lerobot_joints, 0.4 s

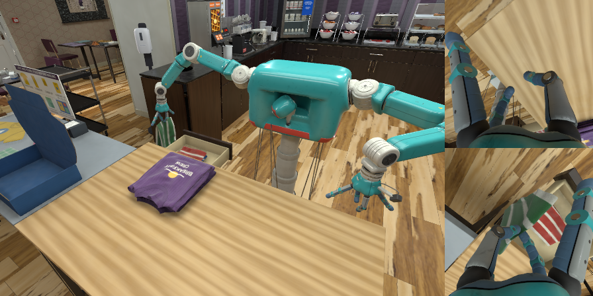R joints 40 113 -104 77 -44 37 42, 142 -790 913, 0 -12 -99, 1 99 -12, 1, tips 0 -6 122, 96 0 108, 0 9 123, -95 0 110. L joints 58 77 -61 114 -93 83 63, 406 350 984, 0 -1 -100, 97 23 0, 26, tips 0 20 123, 94 0 110, 0 -20 123, -96 0 109. Torso joints 509. Base. Camera 1112 254 1590, -71 -44 -55, -51 86 -2
{"right_j1.pos": 39.9, "right_j2.pos": 112.5, "right_j3.pos": -104.1, "right_j4.pos": 77.1, "right_j5.pos": -43.7, "right_j6.pos": 37.4, "right_j7.pos": 41.5, "right_grip.pos": 1, "right_thumb_x.pos": 0.0, "right_thumb_y.pos": -5.5, "right_thumb_z.pos": 122.1, "right_index_x.pos": 96.3, "right_index_y.pos": 0.0, "right_index_z.pos": 108.4, "right_middle_x.pos": 0.0, "right_middle_y.pos": 8.7, "right_middle_z.pos": 123.1, "right_ring_x.pos": -95.1, "right_ring_y.pos": 0.0, "right_ring_z.pos": 109.6, "left_j1.pos": 58.0, "left_j2.pos": 77.2, "left_j3.pos": -60.8, "left_j4.pos": 114.3, "left_j5.pos": -92.9, "left_j6.pos": 83.2, "left_j7.pos": 62.9, "left_grip.pos": 21, "left_thumb_x.pos": 0.0, "left_thumb_y.pos": 19.6, "left_thumb_z.pos": 123.0, "left_index_x.pos": 94.5, "left_index_y.pos": 0.0, "left_index_z.pos": 110.1, "left_middle_x.pos": 0.0, "left_middle_y.pos": -20.2, "left_middle_z.pos": 122.8, "left_ring_x.pos": -96.2, "left_ring_y.pos": 0.0, "left_ring_z.pos": 108.5, "t1.pos": 509.2, "forward.pos": 0.0, "left.pos": 0.0, "turn_left.pos": 0.0}

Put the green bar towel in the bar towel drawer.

{"right_j1.pos": 37.1, "right_j2.pos": 115.2, "right_j3.pos": -101.5, "right_j4.pos": 90.9, "right_j5.pos": -60.1, "right_j6.pos": 29.0, "right_j7.pos": 59.8, "right_grip.pos": 0, "right_thumb_x.pos": 0.0, "right_thumb_y.pos": -0.2, "right_thumb_z.pos": 119.7, "right_index_x.pos": 96.2, "right_index_y.pos": 0.0, "right_index_z.pos": 109.2, "right_middle_x.pos": 0.0, "right_middle_y.pos": 1.2, "right_middle_z.pos": 119.3, "right_ring_x.pos": -96.7, "right_ring_y.pos": 0.0, "right_ring_z.pos": 108.5, "left_j1.pos": 58.0, "left_j2.pos": 77.2, "left_j3.pos": -60.8, "left_j4.pos": 114.3, "left_j5.pos": -92.9, "left_j6.pos": 83.2, "left_j7.pos": 62.9, "left_grip.pos": 21, "left_thumb_x.pos": 0.0, "left_thumb_y.pos": 19.6, "left_thumb_z.pos": 123.0, "left_index_x.pos": 96.8, "left_index_y.pos": 0.0, "left_index_z.pos": 107.8, "left_middle_x.pos": 0.0, "left_middle_y.pos": -20.3, "left_middle_z.pos": 122.5, "left_ring_x.pos": -96.5, "left_ring_y.pos": 0.0, "left_ring_z.pos": 108.3, "t1.pos": 509.2, "forward.pos": -0.1, "left.pos": 0.0, "turn_left.pos": 0.0}
